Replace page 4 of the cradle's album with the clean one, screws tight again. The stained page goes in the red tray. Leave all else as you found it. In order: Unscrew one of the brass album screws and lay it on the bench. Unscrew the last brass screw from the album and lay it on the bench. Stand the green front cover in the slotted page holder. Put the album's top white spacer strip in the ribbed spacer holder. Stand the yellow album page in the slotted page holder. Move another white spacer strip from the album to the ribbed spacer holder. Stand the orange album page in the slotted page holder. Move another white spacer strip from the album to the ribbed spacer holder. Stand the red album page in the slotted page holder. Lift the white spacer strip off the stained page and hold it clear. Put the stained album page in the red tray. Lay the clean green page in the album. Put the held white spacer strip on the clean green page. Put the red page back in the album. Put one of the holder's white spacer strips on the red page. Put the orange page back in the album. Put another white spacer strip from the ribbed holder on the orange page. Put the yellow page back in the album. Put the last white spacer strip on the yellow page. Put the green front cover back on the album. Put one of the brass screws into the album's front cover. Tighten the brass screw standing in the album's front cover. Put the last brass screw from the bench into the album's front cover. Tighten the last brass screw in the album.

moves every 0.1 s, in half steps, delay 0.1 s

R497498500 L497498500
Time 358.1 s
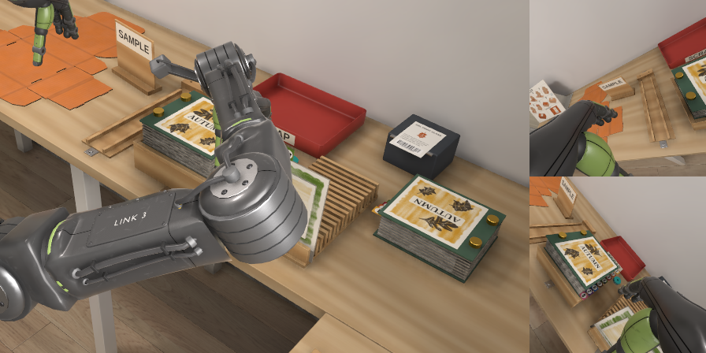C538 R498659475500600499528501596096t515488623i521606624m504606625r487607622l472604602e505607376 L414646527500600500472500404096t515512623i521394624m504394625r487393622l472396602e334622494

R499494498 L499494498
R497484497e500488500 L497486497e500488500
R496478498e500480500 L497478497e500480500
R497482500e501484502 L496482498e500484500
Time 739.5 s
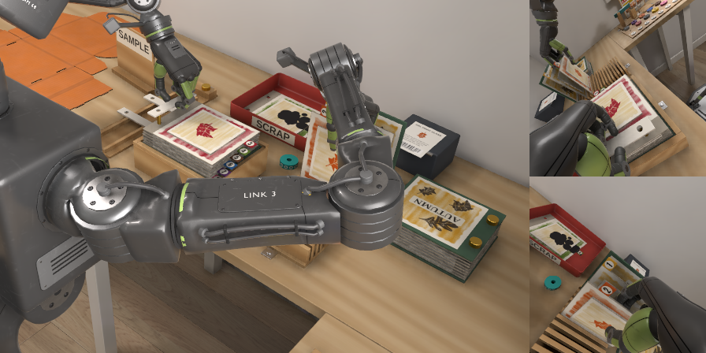C538 R547672502499600498559502581020t515530624i524564626m506565625r490540566l479539560e541629406 L466683539495600496421499561009t517470607i518437608m507455562r490457556l478458551e377628552

L497502500
hold
L499502498
Rr499501501 L499504498
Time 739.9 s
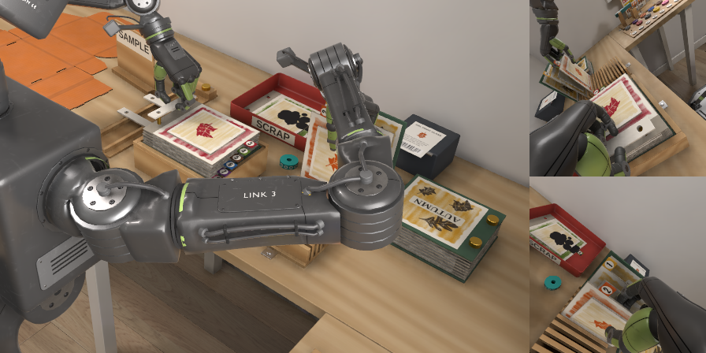C538 R547672502499600498559502581020t515530624i524564626m506565625r490540566l479539560e541629406 L466684539496600496420499560009t517470607i518437608m507455562r490457556l478458551e377629552

L497504500
L497502500
hold
hold
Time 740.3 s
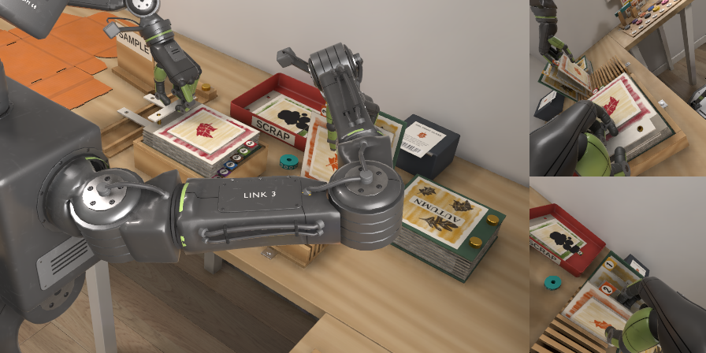C538 R547671502499600498559502581020t515530624i524565626m506565625r489541566l478539560e541629406 L466685539496600496420499560009t517470607i518437608m507455562r490457556l478458551e377629552

hold
Rm500499500r501500500 L497500497
L497504497
L497508500
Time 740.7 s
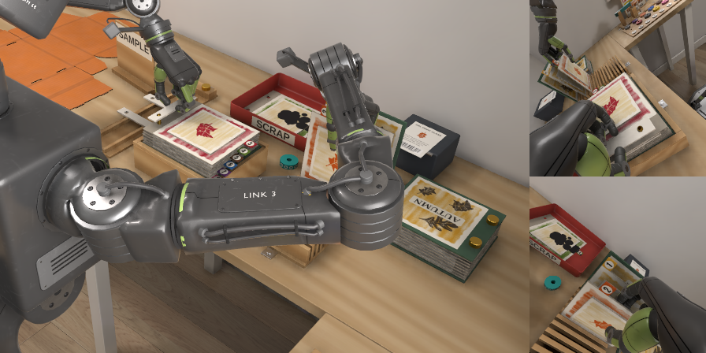C538 R547671502499600498559502581020t515530624i524565626m506565625r490541566l478539560e541629406 L466685539496600496420499560009t517470607i518438608m507455562r490457556l478458551e377629552

L500508503
Rr500499500 L498506501
L497510500
L497514500
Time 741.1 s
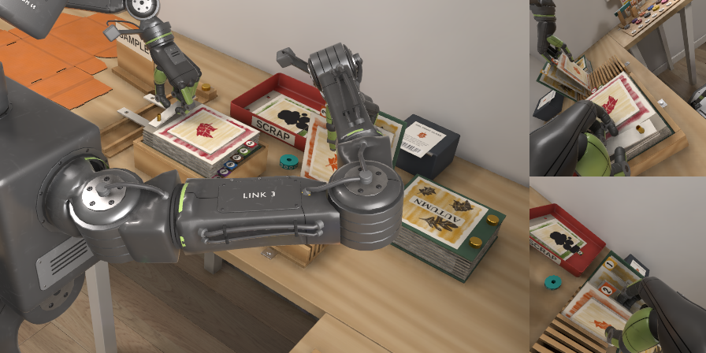C538 R547671502499600498559502581020t515530624i524564626m506564625r490540566l479539560e541629406 L466686539496600496420499560009t517470607i518438607m507455562r490457556l478458551e377630552

L497516500
L497516500
hold
Rr499500500
hold
L497514500
Rr500501500 L497506500
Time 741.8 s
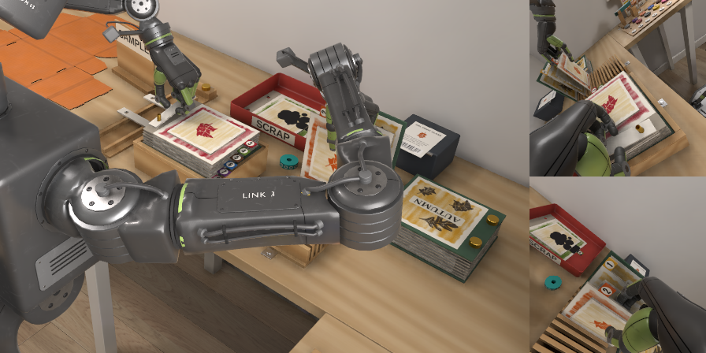C538 R547671502499600498559502581020t515530624i524564626m506564625r490540566l478539560e541629406 L466686539496600496420500560009t517470606i518437607m507455562r490457556l478458551e377630552

L497498500
hold
L497500500500498500500
Rm500501500
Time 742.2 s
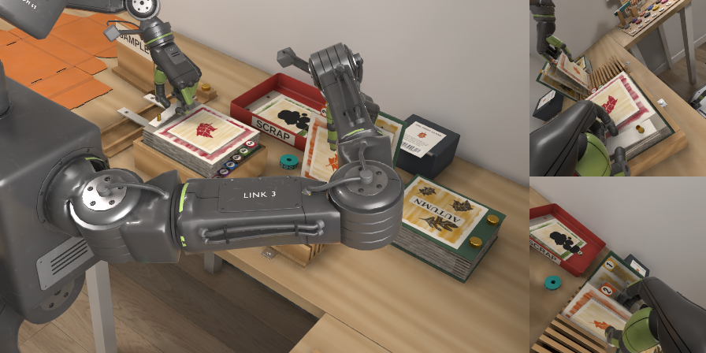C538 R547672502499600498559502581019t515530624i524564626m506564625r490540566l478539560e541629406 L466686539496600496420499560009t517470607i518437607m507455562r490457556l478458551e376630552

L497500500500498500500
L497502500500498500500
hold
hold
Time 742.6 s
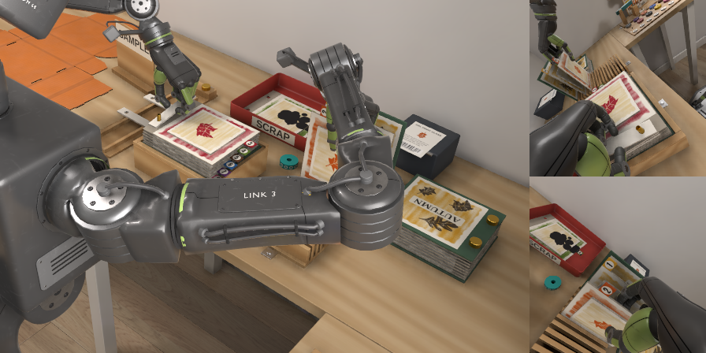C538 R547672502499600498559502581020t515530624i524564626m506565625r490540566l478539560e541629406 L466686539496600496419499559009t517470607i518437608m507455562r490457556l478458551e376630552

L497500500498500501500
Rr501500500 L499496498495500504500
L499496498492500506500
L499494498490500506500
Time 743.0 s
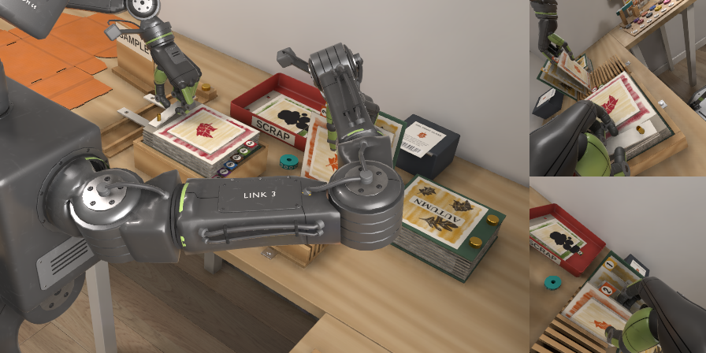C538 R547672502499600498559502581020t515530624i524564626m506564625r491540566l479539560e541629406 L466686538493599492419499559009t517470607i518438608m507455562r490457556l478458551e377630552

Rr500500501 L497492500490500506500t500495496
L500492500490500506500
L500494500491500508500
L500494500491500508500e519494497
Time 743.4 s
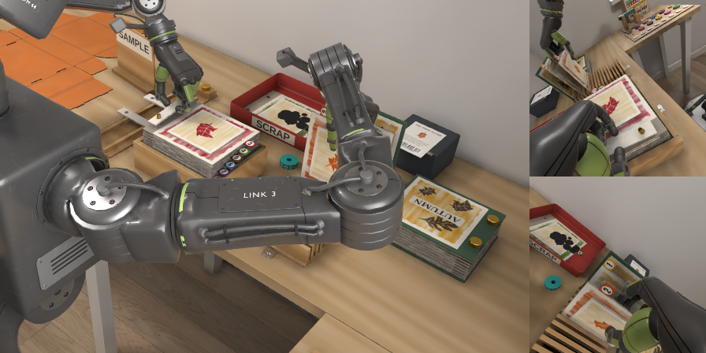C538 R547671502499600498559502581020t515530624i524564626m506565625r491540566l479539560e541629406 L466685538487598484419499559009t517470606i518437608m507455562r490457556l478458551e380631552

Rr499500500 L498496501494500505500
L498496501497500503500
hold
L499498498498500501500
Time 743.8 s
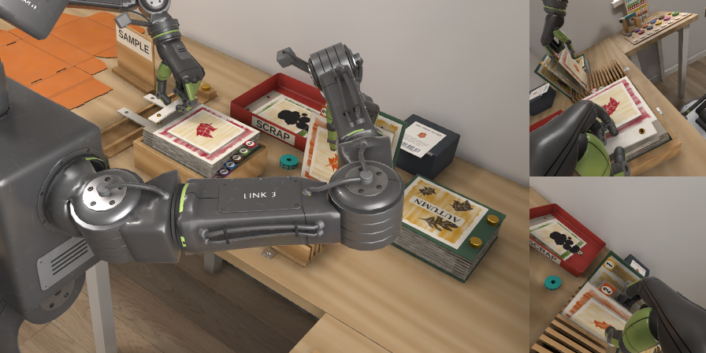C538 R547671502499600498559502581020t515530624i524564626m506565625r490540566l479539560e541629406 L466684539485597482419499559009t517470606i518437608m507455562r490457556l478458551e382631552

hold
hold
L497498500
Rr500499500 L497498500502498499500
L497500500
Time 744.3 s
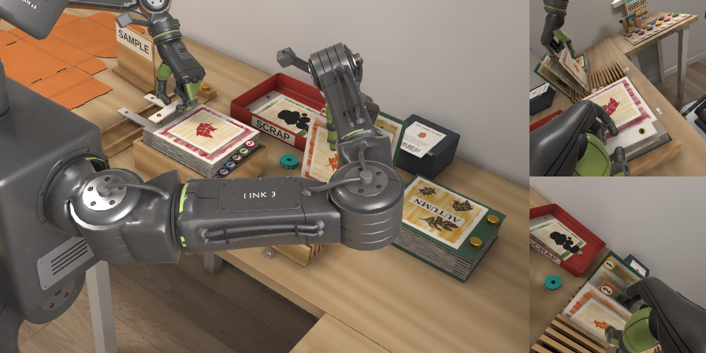C538 R547671502499600498559502581020t515530624i524564626m506565625r490540566l478539560e541629406 L466684538485597481419499558009t517470606i518437608m507455562r490457556l478458551e382631552

L496500501500498500500
hold
L497500500
Rr501501500 L499502498
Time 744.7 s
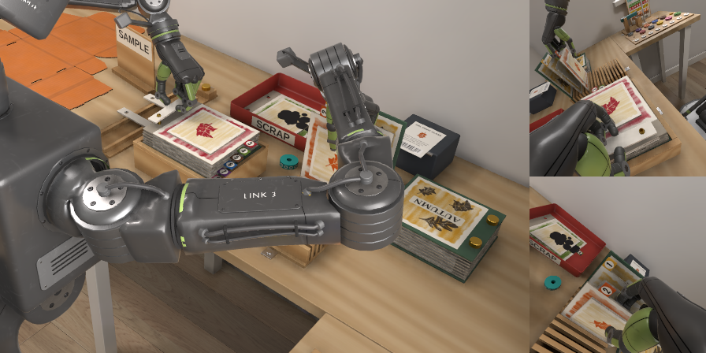C538 R547672502499600498559502581020t515530624i524564626m506565625r490539566l478539560e541629406 L466685539485597481419499558009t517470606i518437608m507455562r490457556l478458551e382631552

hold
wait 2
L499500498
Rr499500500 L499504498t500496498
L499506498
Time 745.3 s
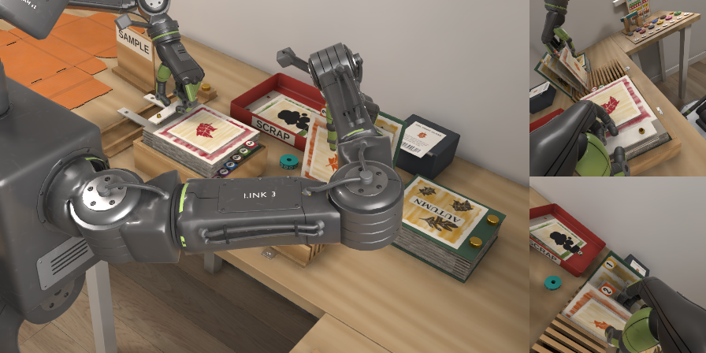C538 R547672502499600498559502581020t515530624i524564626m506565625r491540566l479539560e541629406 L466685539485597481418499558009t517470606i518437608m507455562r490457556l478458551e382631552

L497506500
L497506500502500499500
L497506500505500496500
L499506498508500494500
